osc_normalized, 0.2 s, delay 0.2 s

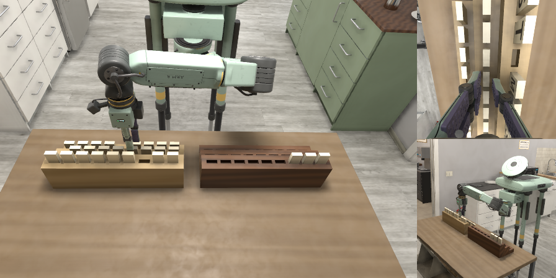R 595 -176 132, 0 0 -100, 100 1 0, 18. Base. Camera 1135 -19 742, -67 8 -74, 4 100 7

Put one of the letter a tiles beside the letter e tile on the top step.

[-0.006, 0.003, -0.074, 0.000, 0.000, 0.000, 0.69, 0.000, 0.000, 0.000]
